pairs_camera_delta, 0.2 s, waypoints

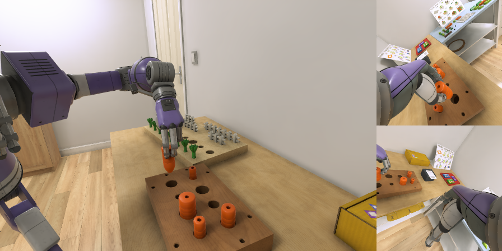R -308 23 321, 5 95 32, 84 13 -53, 96, tips 15 -12 123, 21 106 124, 4 106 125, -13 107 122. L -54 66 549, 5 94 33, -30 -30 91, 26, tips 15 -27 124, 24 -68 125, 6 -67 125, -10 -43 56. Base. Camera 391, -5 -94 -32

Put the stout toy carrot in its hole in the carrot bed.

L: position x=+3 y=+18 z=+7 rotation rx=-0.9 ry=-0.1 rz=+0.6 grip=-15 thumb thumb_x=+1 thumb_y=-15 thumb_z=-4 index index_x=-1 index_y=+7 index_z=-2 middle middle_x=+0 middle_y=+7 middle_z=-2 ring ring_x=+0 ring_y=+0 ring_z=+0 | base forward=+0 left=+0 turn_left=+0.0
